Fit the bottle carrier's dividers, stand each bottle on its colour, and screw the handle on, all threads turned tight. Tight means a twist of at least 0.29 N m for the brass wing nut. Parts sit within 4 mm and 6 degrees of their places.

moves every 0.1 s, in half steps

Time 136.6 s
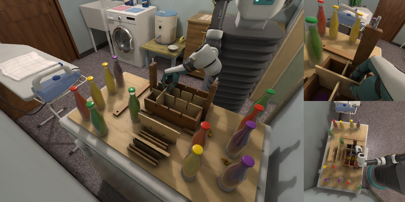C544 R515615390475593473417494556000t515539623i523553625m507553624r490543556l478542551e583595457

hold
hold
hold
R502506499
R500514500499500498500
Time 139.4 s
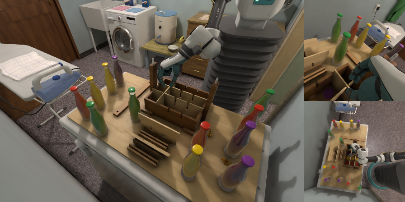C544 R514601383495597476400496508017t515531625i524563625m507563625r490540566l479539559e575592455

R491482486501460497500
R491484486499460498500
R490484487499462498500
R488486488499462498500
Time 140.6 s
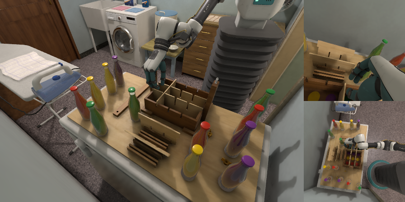C544 R504596375519596480427500431017t515531625i524563625m507563625r490540566l479539559e547583467

R487494495496478497500
R492496497497484499500
hold
hold
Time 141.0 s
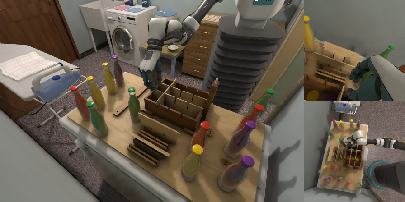C544 R501596374523596481436500423017t515531625i524563625m507563625r490540566l479539559e543580468

hold
R503496501
hold
B503499502
B511496508
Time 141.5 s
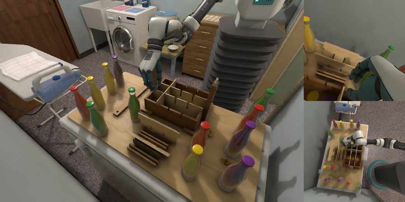C544 R502595374523596481436500423017t515531625i524563625m507563625r490540566l479539559e543580467

B522493516
B531490523
B536488526
B536488525
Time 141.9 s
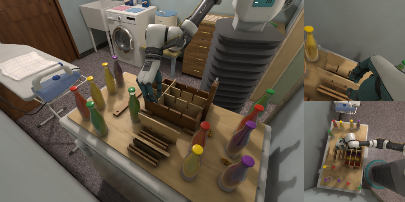C544 R501596352524595483442500419017t515531625i524563625m507563625r490540566l479539559e537580450

B529490520
B520494514
hold
hold
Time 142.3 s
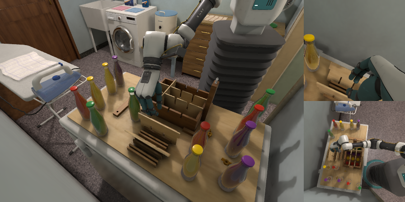C544 R501596341525596484445500417017t515531625i524563625m507563625r490540566l479539559e532580439

hold
hold
hold
hold
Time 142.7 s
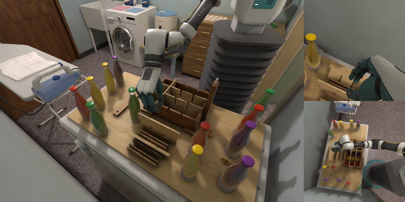C544 R501595342525595483445500417017t515531625i524563625m507563625r490540566l479539559e533580439

hold
hold
hold
hold
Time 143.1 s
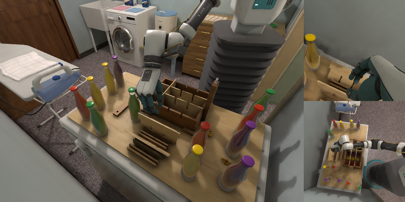C544 R501596342525596483445500417017t515531625i524563625m507563625r490540566l479539559e533580439

R504498503
R503510501
R502526499
R503548501
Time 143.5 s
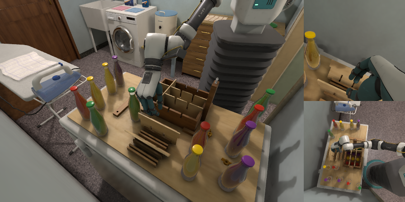C544 R501599341525595483445500417017t515531625i524563625m507563625r490540566l479539559e533581439

R504562503
R504554503
R504538503
R504518503
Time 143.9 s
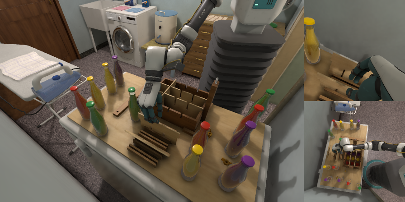C544 R502610342525596483445500417017t515531625i524563625m507563625r490540566l479539559e536584441

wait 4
R503494501
hold
hold
hold
R500504500500498500500
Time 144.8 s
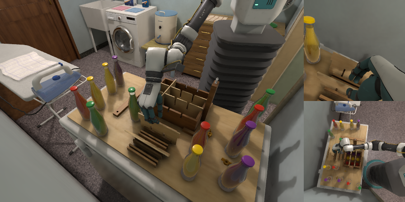C544 R502610342525596483445500417017t515531625i524563625m507563625r490540566l479539559e537584441

R499514498
R501528497
R502536499
R504534503
